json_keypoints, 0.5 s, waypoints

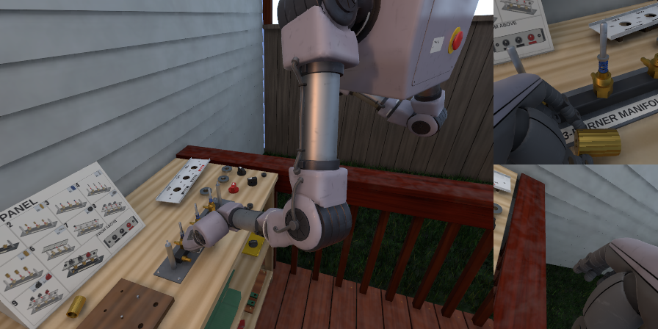R 399 -330 286, 0 0 -100, 100 0 0, 96, tips 15 -12 123, 26 105 124, 5 106 125, -16 106 122, -40 102 103. L 325 347 40, 16 -42 -89, -87 -48 8, 13, tips 14 -27 124, 22 -67 126, 5 -45 63, -12 -42 56, -27 -39 51. Base. Camera -262 617 686, 69 -54 -49, -63 -77 -4
{"right": {"points": [400.0, -330.1, 405.7, 341.4, -330.3, 286.0, 457.4, -329.9, 285.5], "thumb": [15.0, -12.1, 123.1], "index": [25.9, 105.4, 124.4], "middle": [5.0, 106.3, 125.3], "ring": [-16.1, 106.2, 121.7], "little": [-39.7, 102.0, 103.2]}, "left": {"points": [306.8, 397.5, 146.6, 310.8, 338.6, 40.9, 340.0, 354.6, 38.3], "thumb": [14.4, -27.4, 124.1], "index": [22.2, -67.0, 125.6], "middle": [5.0, -44.6, 63.3], "ring": [-11.7, -42.0, 56.4], "little": [-27.5, -38.9, 51.4]}, "base": [0.0, 0.0, 0.000]}

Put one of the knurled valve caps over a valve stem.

{"right": {"points": [400.0, -330.0, 405.7, 341.4, -330.1, 286.0, 457.4, -329.8, 285.4], "thumb": [15.0, -12.0, 123.1]}, "left": {"points": [306.9, 397.5, 157.4, 312.3, 339.2, 51.6, 338.8, 353.8, 49.3], "thumb": [16.4, -28.5, 124.0], "index": [22.3, -64.2, 124.6], "middle": [5.0, -43.7, 67.5], "ring": [-11.7, -41.3, 59.7], "little": [-27.6, -38.6, 54.4]}, "base": [0.0, 0.2, 0.000]}
